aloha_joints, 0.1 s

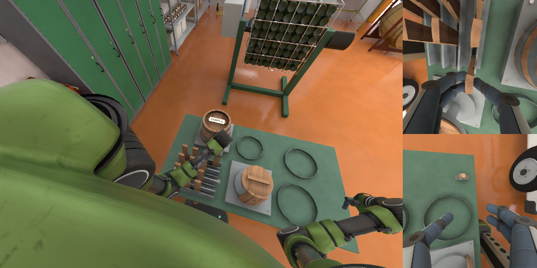R joints 43 13 99 14 -92 120, 427 -575 264, -23 -26 -94, -93 -24 30, 59, tips 0 -39 145, 12 37 146, -12 37 146. L joints -20 -4 108 -15 -81 -146, 432 101 193, -21 -5 -98, 95 23 -22, 8, tips 0 13 145, 12 -13 146, -12 -12 147. Torso joints 784. Base. Camera 92 32 1004, 44 25 -86, 50 -87 0
[-0.356, -0.068, 1.889, -0.264, -1.420, -2.555, 0.07, 0.000, 0.013, 0.145, 0.012, -0.013, 0.146, -0.012, -0.012, 0.147, 0.754, 0.235, 1.726, 0.252, -1.603, 2.095, 0.47, 0.000, -0.039, 0.145, 0.012, 0.037, 0.146, -0.012, 0.037, 0.146, 0.784, 0.000, 0.000, 0.000]

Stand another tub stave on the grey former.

[-0.397, -0.015, 1.964, -0.274, -1.564, -2.544, 0.00, 0.000, 0.000, 0.139, 0.012, -0.004, 0.143, -0.012, -0.001, 0.143, 0.754, 0.236, 1.726, 0.252, -1.602, 2.095, 0.47, 0.000, -0.039, 0.145, 0.012, 0.038, 0.146, -0.012, 0.038, 0.146, 0.784, 0.000, 0.000, 0.000]
